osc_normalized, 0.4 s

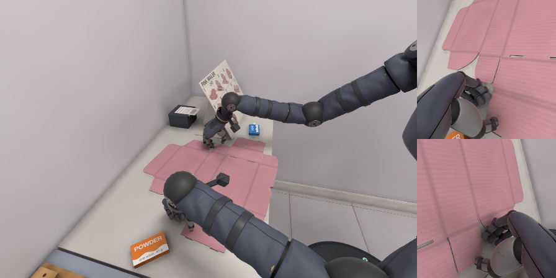R 659 -242 23, -13 -38 -92, 88 38 -28, 31, tips 15 24 124, 21 70 126, 4 70 125, -12 71 122, -28 72 109. L 648 149 20, -11 14 -98, -62 76 18, 32, tips 15 -24 124, 21 -72 126, 4 -70 125, -12 -71 122, -27 -73 109. Base. Camera 474 461 543, 25 -79 -56, -96 -28 -4

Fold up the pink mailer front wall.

[-0.174, 0.213, 0.001, -0.005, 0.004, 0.094, 0.34, 0.000, 0.000, 0.000, 0.000, 0.000, 0.000, 0.000, 0.000, 0.000, 0.000, 0.000, 0.000, 0.000, 0.000, 0.000, -0.317, 0.207, -0.001, 0.003, -0.008, 0.090, 0.35, 0.000, 0.000, 0.000, 0.001, 0.007, -0.006, 0.000, 0.000, 0.000, 0.000, 0.000, 0.000, 0.000, 0.000, 0.000, 0.000, 0.000, 0.000]
